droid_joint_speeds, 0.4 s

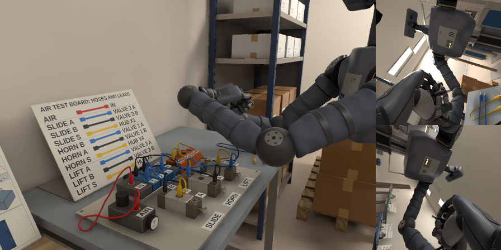R joints 37 15 -26 79 143 -99 -123, 441 -15 1052, -16 99 -5, -76 -10 64, 0, tips 17 35 106, 19 55 107, 6 45 62, -10 43 56, -22 42 50. L joints 61 13 -47 69 136 -101 -107, 449 -35 1059, -33 -75 -58, 80 10 -59, 7, tips 18 -32 106, 18 -63 108, 6 -44 74, -10 -40 66, -21 -39 59. Torso joints 677. Base. Camera 448 938 1251, 18 -95 -25, -98 -19 0

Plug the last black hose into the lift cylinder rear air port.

[0.00, 0.00, 0.00, 0.00, 0.00, 0.00, 0.00, 1.00, 0.000, 0.000, 0.000, 0.000, 0.000, 0.000, 0.000, 0.000, 0.000, 0.000, 0.000, 0.000, 0.000, 0.000, 0.000, 0.00, 0.00, 0.00, 0.00, 0.00, 0.00, 0.00, 0.99, 0.000, -0.005, 0.000, 0.002, 0.017, 0.001, 0.000, 0.000, 0.000, 0.000, 0.000, 0.000, 0.000, 0.000, 0.000, 0.000, 0.000, 0.000, 0.000]
